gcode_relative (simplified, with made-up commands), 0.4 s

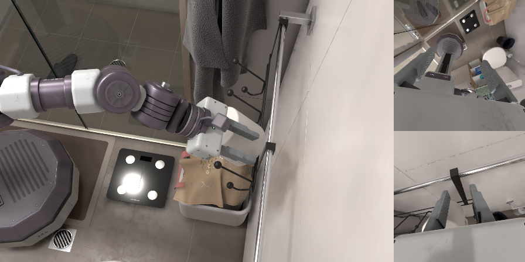R 648 -767 1145, 60 -61 -51, -71 -70 0, 44. L 438 -84 1323, 0 0 -100, 0 -100 0, 104. Camera 374 -965 1869, 25 37 -90, 82 -57 -1

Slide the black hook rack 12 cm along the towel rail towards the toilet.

T1 G91 G1 X14.4 Y-14.2 Z-12.1 A-0.1 B-0.2 C0.0 S26.7
T2 G91 G1 X-0.1 Y-0.2 Z0.1
